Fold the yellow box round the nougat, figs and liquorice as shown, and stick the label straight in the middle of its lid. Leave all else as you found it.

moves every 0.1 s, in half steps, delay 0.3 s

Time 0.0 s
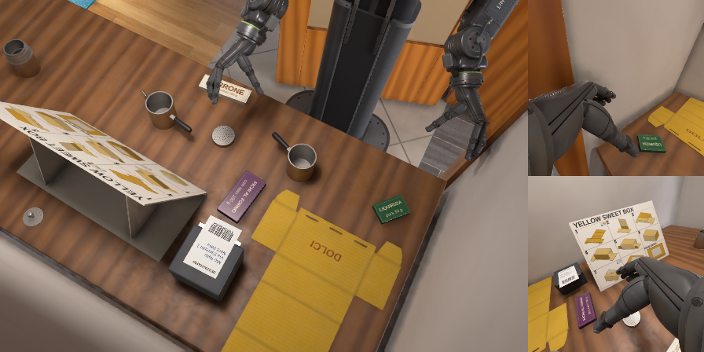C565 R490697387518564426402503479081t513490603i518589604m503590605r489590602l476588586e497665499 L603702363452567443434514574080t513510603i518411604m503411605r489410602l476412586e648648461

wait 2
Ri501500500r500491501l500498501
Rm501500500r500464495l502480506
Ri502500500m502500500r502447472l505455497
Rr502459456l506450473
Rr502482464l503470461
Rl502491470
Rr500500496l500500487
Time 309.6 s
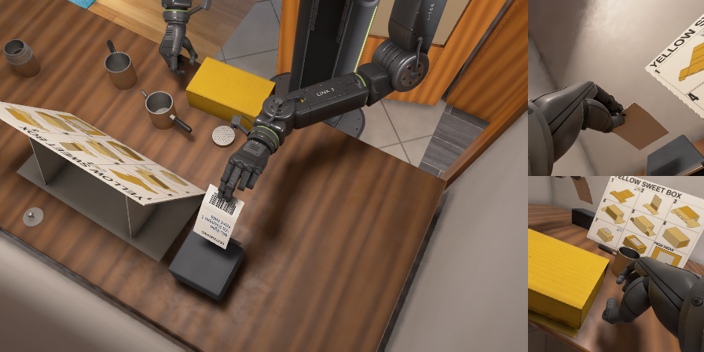C565 R457730428532590470453488413017t514519590i514560592m505537562r492534556l482533550e442663529 L487693328461549422522587544000t513466604i521458605m504457605r492464547l482465542e578690403

L504498502
hold
hold
hold
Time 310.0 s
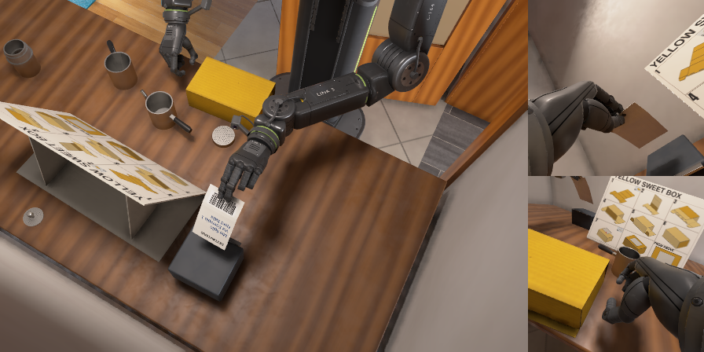C565 R457730428532590470453488413017t514519590i514560592m505537562r492534556l482533550e442663529 L487693328461549422522587543000t513466604i521458605m504457605r492464547l482465542e578690403

R501482502499500503500 L520496533
R499466503499500505500 L535492566
R499456503500502512500 L546490589
R502456503499502517500 L547490591
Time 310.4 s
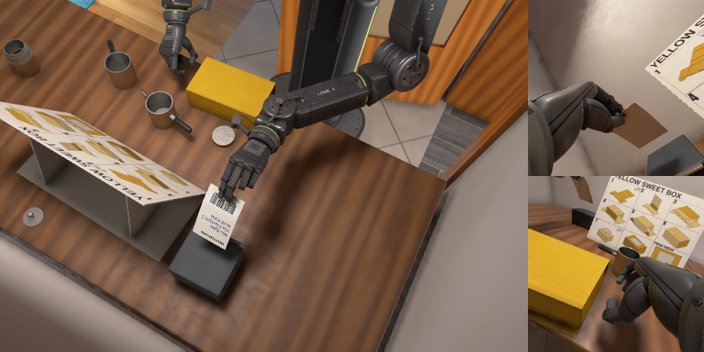C565 R457729428532590470453487413017t514519590i514560592m505537562r492534556l482533550e442662529 L488693329461549422522587544000t513466604i521458605m504457605r492464547l482465542e579690404

R503458501500502523500 L535494566
R503462498500502528500
R503476498499502522500
hold
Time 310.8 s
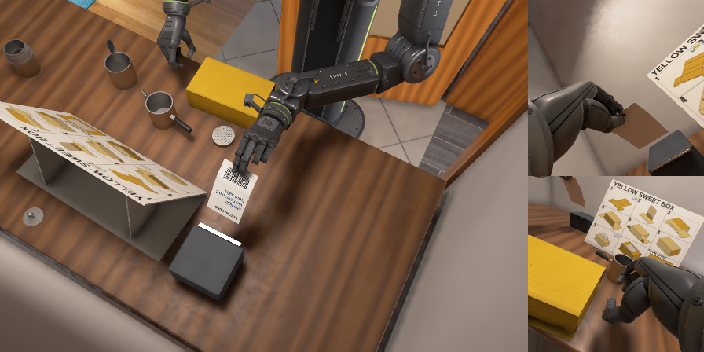C565 R456722429523592469454483413017t514519590i514560592m505537562r492534556l482533550e442660531 L495692343461549422522587544000t513466604i521458605m504457605r492464547l482465542e588693413

R503496501
hold
hold
hold
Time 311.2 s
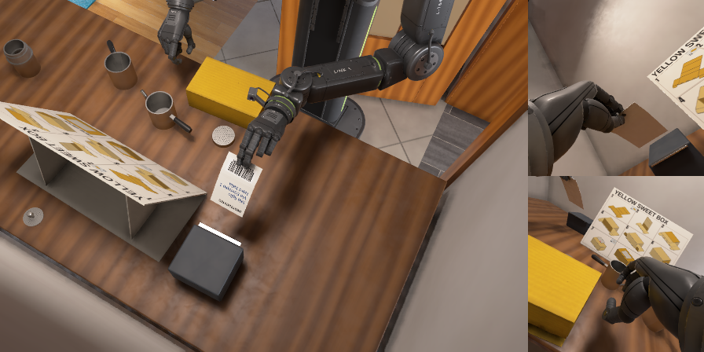C565 R456719428514594469455478414017t514519590i514560592m505537562r492534556l482533550e444662532 L495692344461549422522587544000t513466604i521458605m504457605r492464547l482465542e589693414

L503498501
L498498504500504500500
L488500512500514500500
L476504526501528497500e511498498
L463508543501544497500e515500505
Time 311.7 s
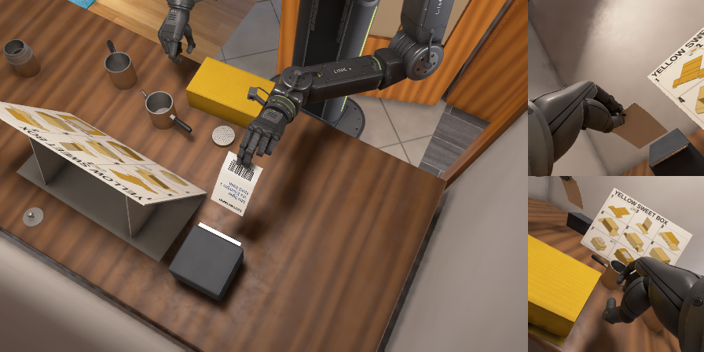C565 R456719428514594469455478414017t514519590i514560592m505537562r492534556l482533550e444662532 L495692344461549422522587543000t513466604i521458605m504457605r492464547l482465542e589693414

L454512563501558495500e520500509
L451514585501574495500e524500509
L455514608502586496500e528498509
L468512629502594496500e531498509
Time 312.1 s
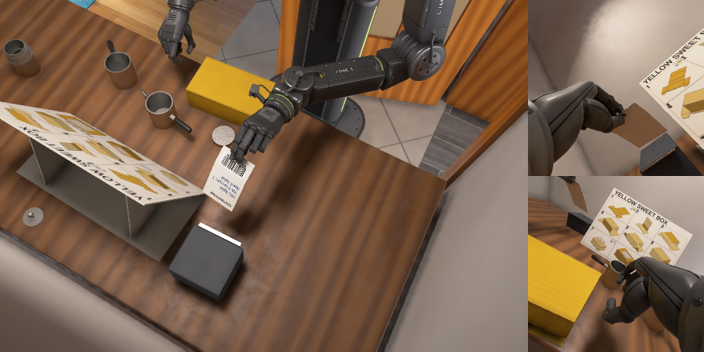C565 R456719428514594469455478414017t514519590i514560592m505537562r492534556l482533550e444662532 L490693350448549430530587539000t513466604i521458605m504457605r492464547l482465542e591693414

L486512644504598495500i497508496e531496509
L506508650503598498500e529496510
L528504651504596500500e528496511
L545502641503590501500e525498511
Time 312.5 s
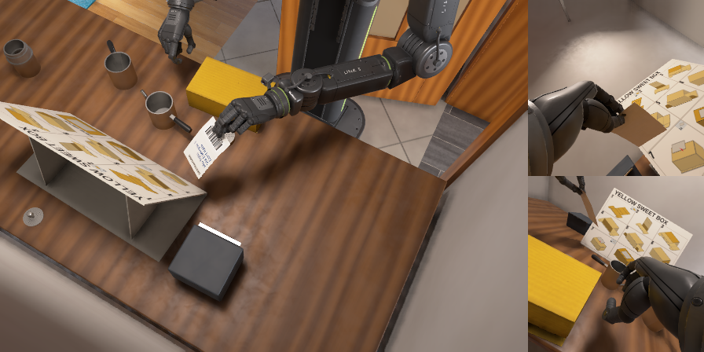C565 R456719428514594469455478414017t514519590i514560592m505537562r492534556l482533550e444662532 L481696369423552463548585520000t513466604i521458605m504457605r492464547l482465542e596693416

L555500623503582501500e521496508
L556500602503568501500e516496504
L550500575503554501500e511498503
L536500548502536499500e507498500
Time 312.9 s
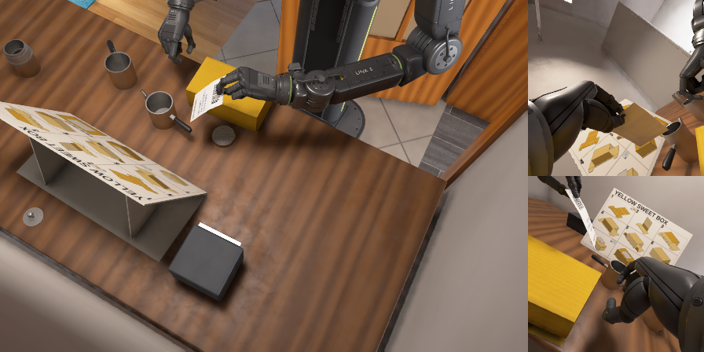C565 R456719428514594469455478414017t514519590i514560592m505537562r492534556l482533550e444662532 L485697396416553509553585493000t512466604i520458605m504457605r492464547l482465542e601692418

L520498525500520500500
hold
hold
hold
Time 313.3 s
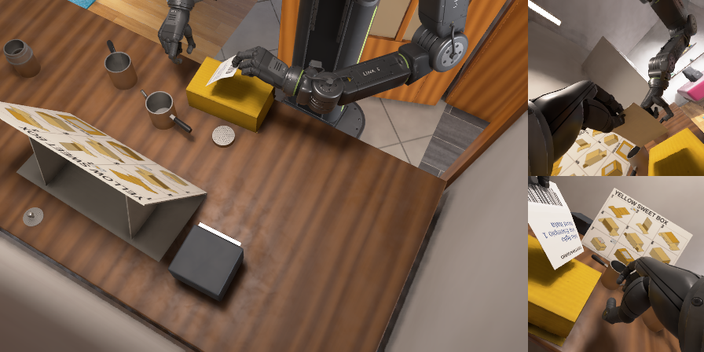C565 R456719428514594469455478414017t514519590i514560592m505537562r492534556l482533550e444662532 L492697409422553533549585479000t512466604i520458605m504457605r492464547l482465542e603692419

R515498486514498501500 L494512506500496500500
R528498474529496499500 L488526512500492500500
R539498465538492498500 L481536516500488500500
R542498465540490497500 L480538514500486500500
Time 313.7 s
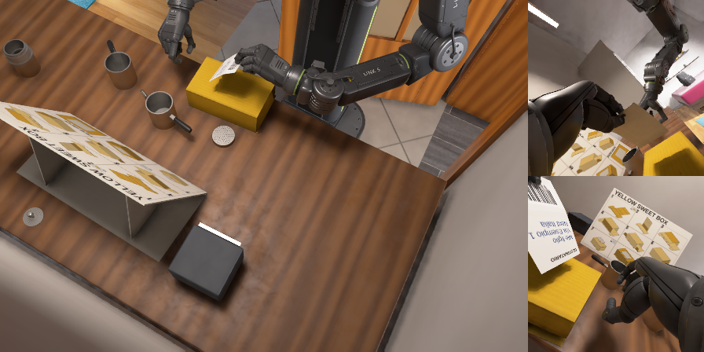C565 R456719428514594469455478414017t514519590i514560592m505537562r492534556l482533550e443662531 L493697410423553535548585478000t512466604i520458605m504457605r492464547l482465542e603692419

R532496476528492497500 L486526511
R519496489515494498500
hold
hold
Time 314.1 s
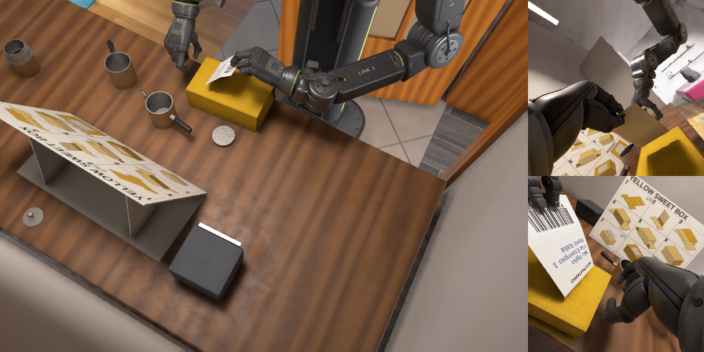C565 R463719423516598490458498409017t514519590i514560592m505537562r492534556l482533550e440669519 L489703411420553529550585481000t512466604i520458605m504457605r492464547l482465542e600694424

hold
Lt501488495i498507497
R510500497 L506506499
R523502491 L511518498502498499500
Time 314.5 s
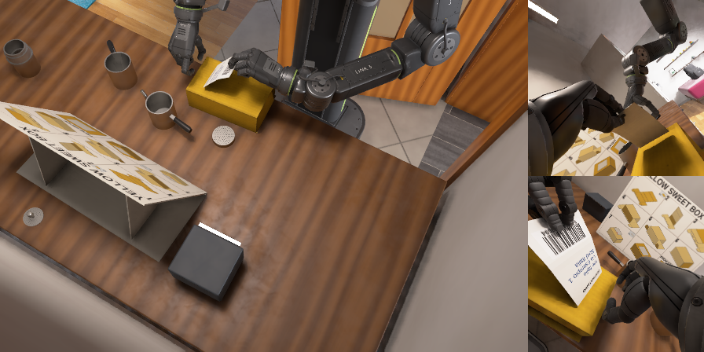C565 R464719423517598494459502409017t514519590i514560592m505537562r492534556l482533550e440669517 L489704412420553528550585482000t512466604i520458605m504457605r492464547l482465542e600694425

R534504487 L519528496
R539506484 L522534494
R541506483 L524536490500498500500
R541506483 L524540490
